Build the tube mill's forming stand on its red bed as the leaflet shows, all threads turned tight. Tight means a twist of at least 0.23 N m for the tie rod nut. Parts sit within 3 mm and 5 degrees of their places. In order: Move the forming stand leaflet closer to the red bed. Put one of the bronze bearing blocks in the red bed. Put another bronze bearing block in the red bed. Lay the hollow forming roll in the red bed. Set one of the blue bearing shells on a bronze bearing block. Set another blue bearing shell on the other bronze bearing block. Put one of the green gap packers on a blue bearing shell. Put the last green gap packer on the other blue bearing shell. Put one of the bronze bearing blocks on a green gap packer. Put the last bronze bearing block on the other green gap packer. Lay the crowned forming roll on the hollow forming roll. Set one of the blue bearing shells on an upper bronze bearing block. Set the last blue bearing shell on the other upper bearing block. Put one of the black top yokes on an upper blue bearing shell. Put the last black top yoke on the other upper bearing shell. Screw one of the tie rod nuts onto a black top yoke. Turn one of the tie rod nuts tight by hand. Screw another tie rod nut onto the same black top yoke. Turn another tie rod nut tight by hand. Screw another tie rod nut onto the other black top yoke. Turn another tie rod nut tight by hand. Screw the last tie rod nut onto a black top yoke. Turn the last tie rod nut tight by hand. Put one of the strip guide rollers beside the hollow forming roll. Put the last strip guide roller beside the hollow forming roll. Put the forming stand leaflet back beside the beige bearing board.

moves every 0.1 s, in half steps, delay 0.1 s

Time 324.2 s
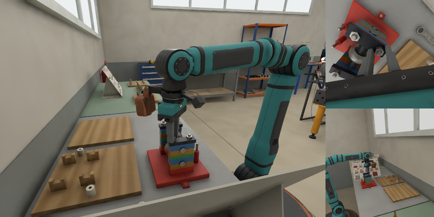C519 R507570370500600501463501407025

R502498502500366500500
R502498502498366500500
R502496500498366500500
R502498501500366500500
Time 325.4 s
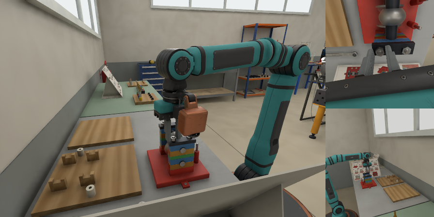C519 R508569370500600500586500552025

R501498501501366499500
R501498502502380499500
R503498501500422500500
R502498500500464500500
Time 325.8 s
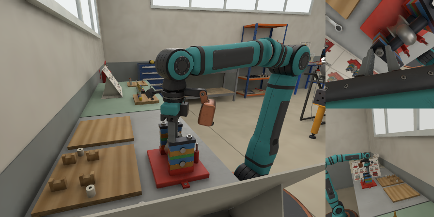C519 R507569370500600500521500598025

hold
hold
hold
R502498502500500500475
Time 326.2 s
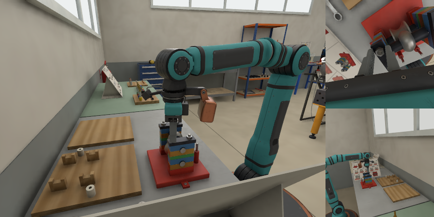C519 R507569370500600500505500600025

hold
hold
hold
R502498502500514502500
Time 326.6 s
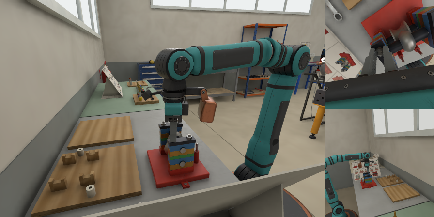C519 R507569370500600500505500600016

R502498502500556502500
R502498502500598500500
R502498502500624500500
R501498502500632500500
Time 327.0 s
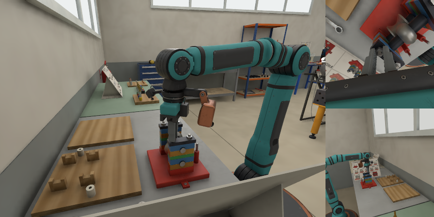C519 R508569370500600500542500591016

R501498502500634500500
R501498501499634501500
R502498501499634502500
R502498501499634502500
